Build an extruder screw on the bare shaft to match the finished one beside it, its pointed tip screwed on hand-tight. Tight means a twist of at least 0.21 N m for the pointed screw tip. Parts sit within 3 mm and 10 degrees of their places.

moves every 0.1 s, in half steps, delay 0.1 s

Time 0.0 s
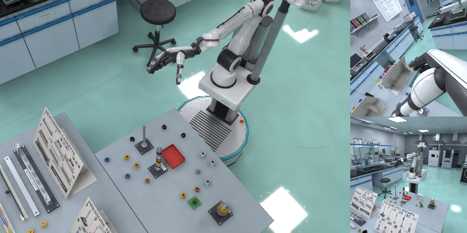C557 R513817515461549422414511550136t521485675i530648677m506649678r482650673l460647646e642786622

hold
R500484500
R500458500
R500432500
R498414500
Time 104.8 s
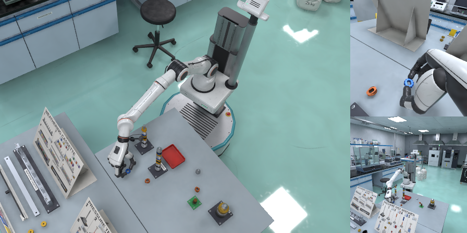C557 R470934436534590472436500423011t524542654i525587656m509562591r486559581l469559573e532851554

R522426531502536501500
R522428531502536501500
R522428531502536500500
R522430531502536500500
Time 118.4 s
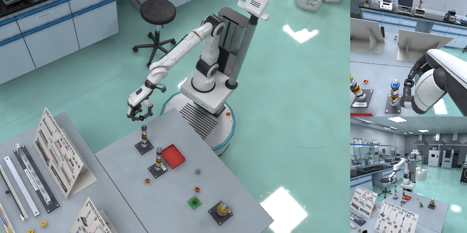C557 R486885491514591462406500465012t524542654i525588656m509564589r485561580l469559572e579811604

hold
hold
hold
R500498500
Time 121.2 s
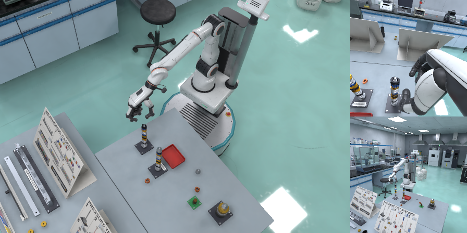C557 R485888494514591460407499465025t524534654i524599657m509562605r486557593l470556584e580811605

R498498509
hold
hold
hold
Rt500497505i500506507m500500506
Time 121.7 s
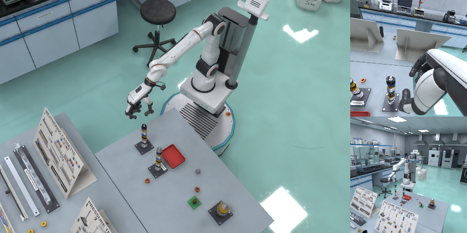C557 R484888496514591461407499465025t524534654i524599657m509562605r486557594l470556584e580811605

Rt500484517i501521519m499502529
Rt502469522i506538520m498531559
Rt500460514i509538510m500577561
Rt498468503i508520502m501573538
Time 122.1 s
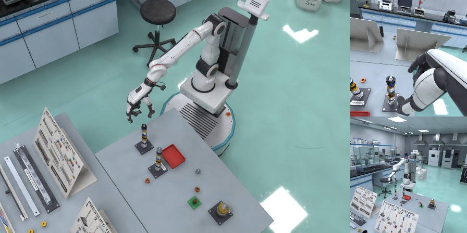C557 R484888496514591461407499465075t525509676i527633678m507578656r486557594l470556584e580811605

Rt497483498i505507499m502552510
Ri502503499m501521500
Ri501503499
hold
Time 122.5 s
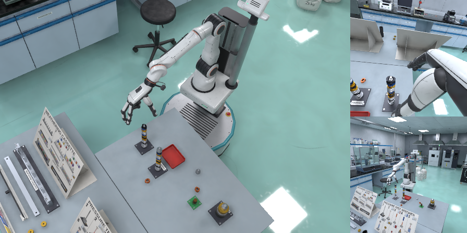C557 R484888496514591461407499465136t522485675i533644679m509648678r486557594l470556584e580811605

Rt500499500
hold
Rt500505501i500499500m500499500
R516504513t500512501i500493500m500493500
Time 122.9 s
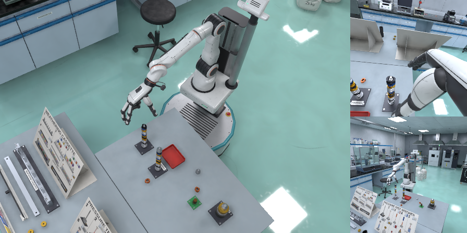C557 R484888496514591461406499465136t522486676i534646678m509649678r486557594l470556584e580811605

R534510529502498500500t500512501i500489500m500488500
R551512541502496501500t499512500m500488500
R561516546502496501500t499513500i500491499m500488500
R567520545504494501500t500513500i500489500m500488500
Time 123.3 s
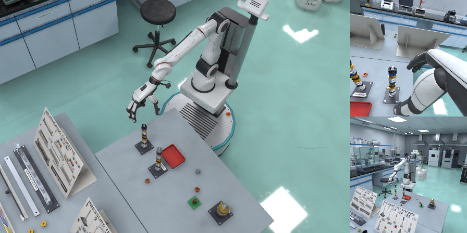C557 R492890503514591462407499463113t521501677i533634678m509636678r486557594l470556584e585810610

R570522540506492500500t500513500i500488500m500488500
R573524529509492502500t500512500i500487500m500488500
R576526516509492502500t500511500i500488500m500488500
R576530499509490502500t500510500i500488500m500488500
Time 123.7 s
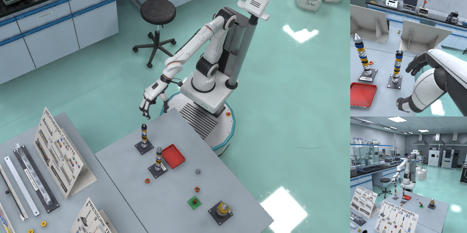C557 R508895510513593466409498459081t521517677i533618678m509620678r486557594l470556584e596812621

R575532485509488502500t500509500i500488500m500488500
R571530470511488501500t500508500i500488500m500488500
R565528457511488501500t500509500i500495500m500489500
R561528446509486502500t500502500i500495500m500495500
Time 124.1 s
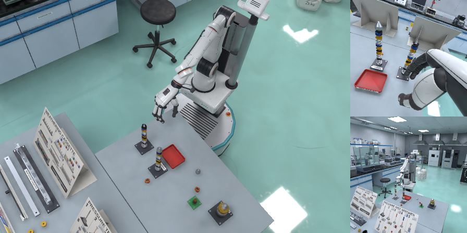C557 R524902507513596474412499452054t521528677i533603678m509604678r486557594l470556584e597813627

R555528439507488502500t500502500m500497500
R550526436507488502500t500499500i500499500
R547526434507488504500t501505499i500499499m500497499r500500498l500500499
R547526433507488504500t500503500i500499500m500499500r499500500l500500501
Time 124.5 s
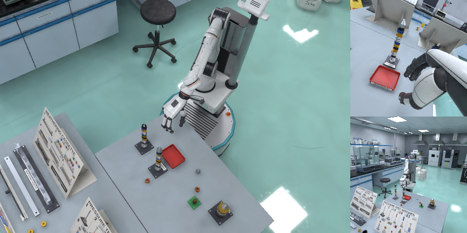C557 R536909492511598482418499443047t521532676i533600678m508599678r486557593l470556584e587811617

R549524432505488503500t500503500i500498500m500499500l500499500
R547524434505490503500t500499500i500501500m500501500r500500501l500500501
R547524434505490505500t499500500i500501500
R547526433505488505500t500500501
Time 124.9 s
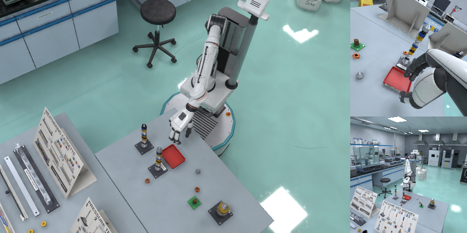C557 R547915477509599489422500437045t521533676i533600678m508599677r486557594l469556585e582811603

R547524434505488505500t500500501l501500500
R547524434505488505500i500499500
R547524434503490505500t500500499
R546526435503490505500
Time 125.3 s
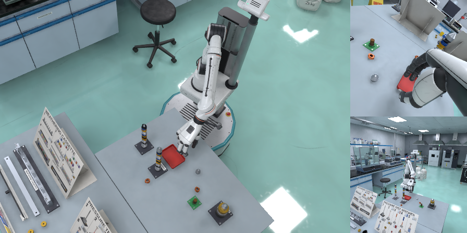C557 R556920465506600495428500431045t521533677i533599678m509599677r486557594l470556585e582812591

R546526437503488505500
R545530439503490505500
R544538444503492505500
R536542454501492504500
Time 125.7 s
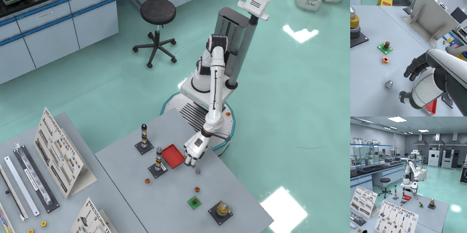C557 R566927451501600499433500426044t521534676i533599678m509599677r486557594l470556585e583817575

R524542471
R513528486498498500500
hold
R500496502498500499500
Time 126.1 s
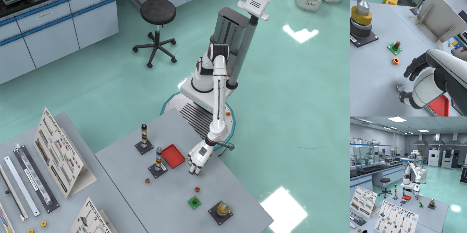C557 R571935445499600501435500424044t521534676i533599678m509599677r486557594l470556585e585822565

R499496502
hold
R497514503t500501500
R495534505t500499500
